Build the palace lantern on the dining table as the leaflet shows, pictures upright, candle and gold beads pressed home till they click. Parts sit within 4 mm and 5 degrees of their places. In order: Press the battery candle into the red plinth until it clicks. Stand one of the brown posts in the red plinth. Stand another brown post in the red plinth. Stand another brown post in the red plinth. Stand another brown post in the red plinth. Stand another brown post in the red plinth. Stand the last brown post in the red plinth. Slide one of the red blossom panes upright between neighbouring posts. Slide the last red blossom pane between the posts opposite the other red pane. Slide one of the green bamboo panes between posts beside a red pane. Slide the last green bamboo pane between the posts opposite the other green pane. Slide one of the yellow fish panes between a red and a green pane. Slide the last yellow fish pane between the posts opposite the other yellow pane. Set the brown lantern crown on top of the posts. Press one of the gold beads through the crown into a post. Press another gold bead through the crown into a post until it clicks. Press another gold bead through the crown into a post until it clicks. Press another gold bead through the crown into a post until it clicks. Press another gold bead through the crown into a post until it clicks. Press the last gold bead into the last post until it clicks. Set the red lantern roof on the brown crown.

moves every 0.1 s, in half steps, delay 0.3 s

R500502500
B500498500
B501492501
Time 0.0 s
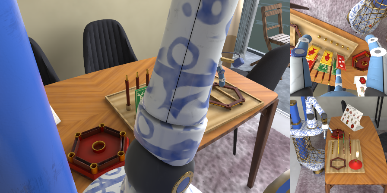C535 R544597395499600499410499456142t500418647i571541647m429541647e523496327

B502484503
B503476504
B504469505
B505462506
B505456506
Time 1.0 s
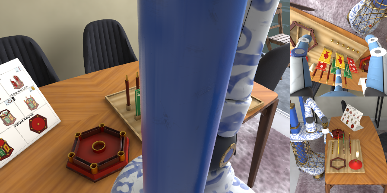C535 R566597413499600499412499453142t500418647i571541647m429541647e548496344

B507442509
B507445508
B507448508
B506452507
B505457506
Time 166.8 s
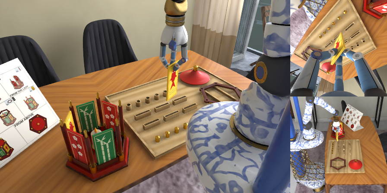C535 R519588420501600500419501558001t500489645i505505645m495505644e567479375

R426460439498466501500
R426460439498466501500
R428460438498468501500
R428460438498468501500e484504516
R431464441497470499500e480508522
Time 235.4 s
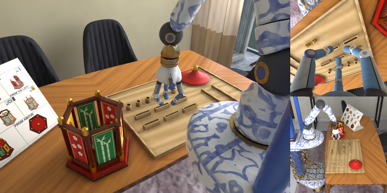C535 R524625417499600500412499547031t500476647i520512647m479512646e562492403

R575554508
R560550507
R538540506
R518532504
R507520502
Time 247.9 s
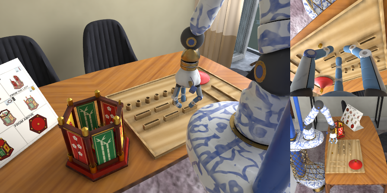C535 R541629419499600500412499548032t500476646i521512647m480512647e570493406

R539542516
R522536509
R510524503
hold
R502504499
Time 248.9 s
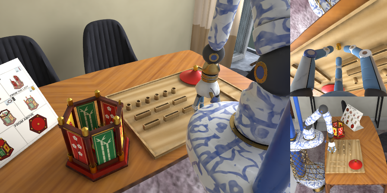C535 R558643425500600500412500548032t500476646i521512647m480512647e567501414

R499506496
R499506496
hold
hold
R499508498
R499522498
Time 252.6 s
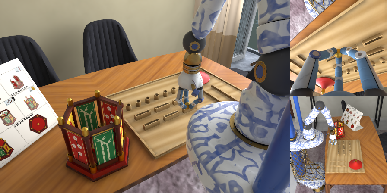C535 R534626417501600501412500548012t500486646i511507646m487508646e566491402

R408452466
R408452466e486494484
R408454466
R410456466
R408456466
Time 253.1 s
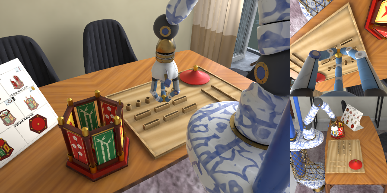C535 R510612408501600501412500548012t500487645i511507646m487508646e561488395

R408460466499500503500
R415468468
R428480474
R442494480
R464510487
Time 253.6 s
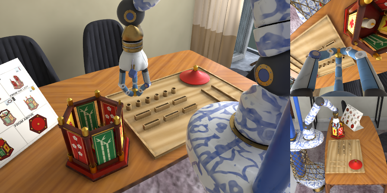C535 R486600399500600500412500548012t500487645i511507646m487508646e551489394

R483520493
R496518499
R500508500
hold
Rt500509496i488493493
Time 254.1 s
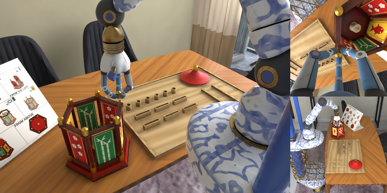C535 R477601396500600500412500548012t500487645i511507646m487508646e544493396

hold
hold
hold
hold
R501500502
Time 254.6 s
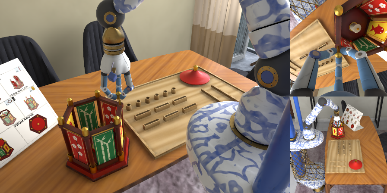C535 R477601396500600500412500548012t500487646i511507646m487508646e544493395

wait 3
R501504502
R502508499
R504512499
R502514499
R500514500
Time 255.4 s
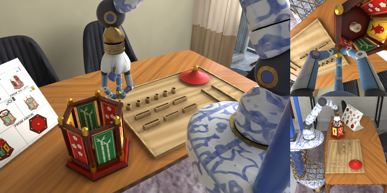C535 R478602397500600500412500548012t500487646i511507646m487508646e544493395

R500514500
R500514500
R500514500
R500514500
R500512500
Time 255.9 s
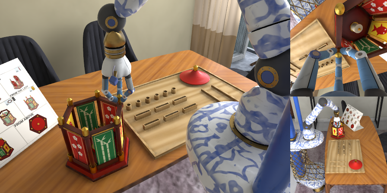C535 R478604396500600500412500548012t500487646i511507646m487508646e543494396

R500512500
R500514500
hold
R500510500
hold
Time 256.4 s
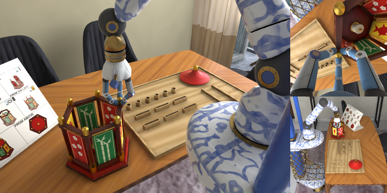C535 R478607396500600500412500548012t500487645i511507645m487508646e542495397

hold
R501506502t500506497i492496496m508496496
R501504502t500501499i498499499m502499499
R500502500t500499500i501500500m499500500
Rt500499500i501500500m499500500
R500500500t500498500i501501500m499501500e508498506
R501496502t500498500i502501500m498501500e510496503
R501484502t500493500i507504500m494504500
R503470501t500487500i512507500m489506500
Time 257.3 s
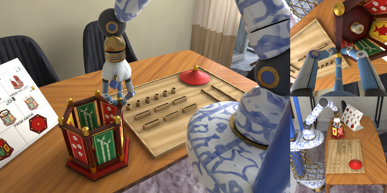C535 R478607396500600500412500548016t500485646i513508646m485509646e542495397

R507460508t500489501m491505501
R515458520t500493501i507504501
R531466540m498501500
R546476558
R555490574
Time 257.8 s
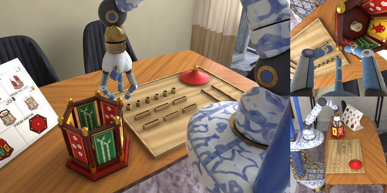C535 R479599398500600500412500548040t500472646i524514646m475514647e545492396

R560500583e550494515
R564510586
R564516586
R563518584
R563520584
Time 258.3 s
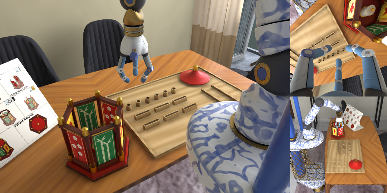C535 R492595416499600500412499548043t500471647i526515647m474515646e557489397

R565522583
R563524584e536518530
R563526584e535522532
R563526584e532524531
R560526583e530524532
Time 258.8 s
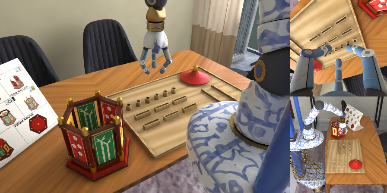C535 R510600439499600500412500548043t500470647i526515647m474515646e567492403

R560526583e530528532
R562528582e530532532
R562528582502500499500
R560526583
R560528583
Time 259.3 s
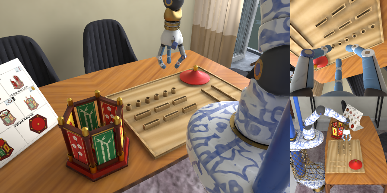C535 R527606461499600499412500548043t500470647i526515647m474515646e576499414

R560530583
R561530585502500499500
R560530583
R559532583
R558534582e514566533
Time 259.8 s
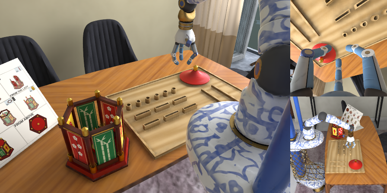C535 R544614483499600499412500548043t500470647i526515647m474515646e583511423

R555536578
R549536568
R538534555
R523530536
R512526521
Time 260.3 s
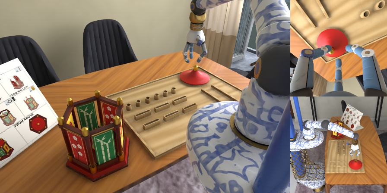C535 R561623506499600499412500548043t500470647i526515647m474515646e586534435

R504516511
hold
hold
hold
hold
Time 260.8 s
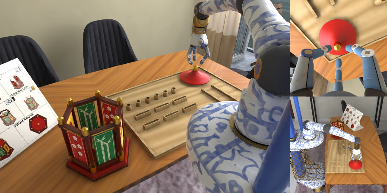C535 R565629512500600500412500548043t500470647i526515647m474515646e585542437

R503524501
R506546500
R504552501
R501542502
R498524501
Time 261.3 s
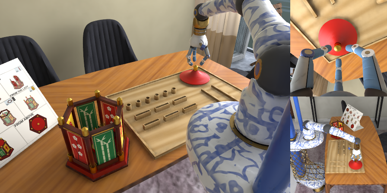C535 R566633512500600500412500548043t500470647i526515647m474515646e585544438

R500510500
hold
hold
Rt500503500i497498500m502499500
R500504500t500508500i493496500m507496500
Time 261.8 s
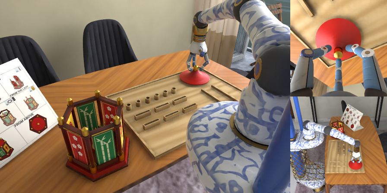C535 R566639512500600500412500548043t500470647i526515647m474515646e584548438

Rt500512500i490494500m510494500
R500504500t500503499i496498499m503498499
Rt500513494i483490491m516491492
Rt500522488i473484481m527485482
R500500500t500525486i471482478m529484479
R500498500t500520490i477486485m521487486
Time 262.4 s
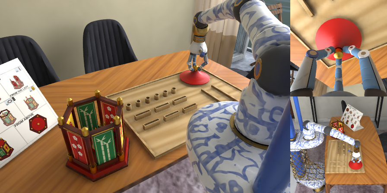C535 R566639512500600500412500548025t500479646i517510646m482510646e584548438

R500498500t500519490
R500498500
hold
hold
hold
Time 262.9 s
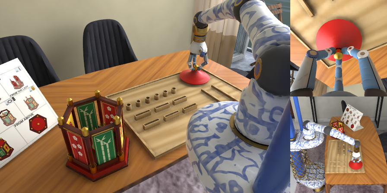C535 R566639512500600500412500548017t500483645i514509645m486508644e584547438

R497484497
R493466492
R479454476t500520489i476484483m522486485
R464452457t500522488i475483482m524486484
R451452439t500524486i472482478m527484480e510418473
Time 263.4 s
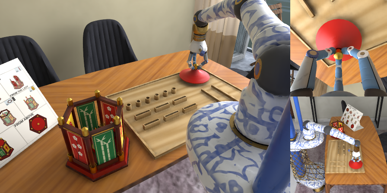C535 R565636511500600500412500548017t500483645i514509645m486508644e585546438

R444452429t500527484i469480475m529482477
R438454424t500526484
R435456421i470481476
R435458421m528483478
R435460421
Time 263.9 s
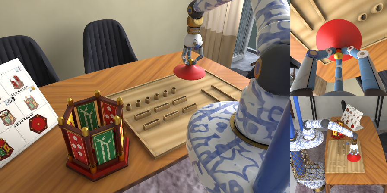C535 R554623498500600501412500548017t500483645i514509644m487508644e586527432

R435462421
R432462420t500525485i471481477e479450463
R432462420e479456463
R433464422
R432464420
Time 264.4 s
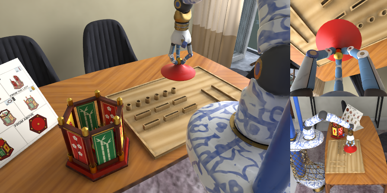C535 R534610474500600501412500548017t500483645i514509644m487508644e579507420

R432464420
R432464420
R433464422
R432464420e475474464
R434464419e476476466
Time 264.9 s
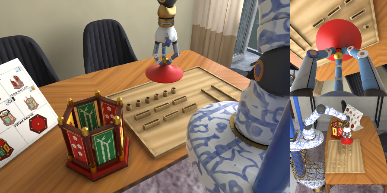C535 R516600453500600501412500548017t500483645i514508644m487508644e571496410

R435466421e474478467
R435466421
R435466421
R432468420
R432470420
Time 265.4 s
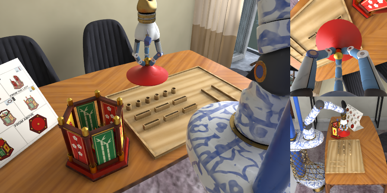C535 R499591434500600501412500548017t500483645i514508644m487508644e565491403

R432472420i472480478m527483479
R434474419
R433478417e463504485
R431482416e458510489
R432488420
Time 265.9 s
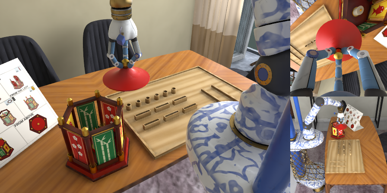C535 R479581410501600500412500548017t500483645i514508645m487508644e553489394

R438500424
R445512434499500503500
R457528449
R470540464
R484540478
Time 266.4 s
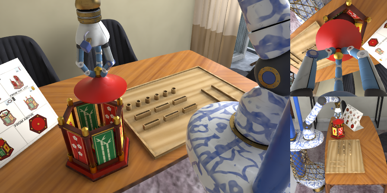C535 R462580390501600500412501548017t500483645i514508645m487508644e539493391

R493534492
R500520500
hold
Rm526482480
hold
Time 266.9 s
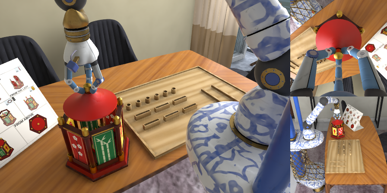C535 R457588385500600500412500548017t500483645i514508645m487508644e533497391

hold
R500504500
R498508501497500499500
R497512503495500498500
R497512503497500497500i473481479m525482480
R499512503
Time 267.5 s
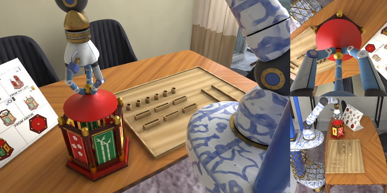C535 R457589385500600499412501548017t500482645i514508645m487508644e533497392

R500512500
R500514500
R500514500
R502512499
R503512501
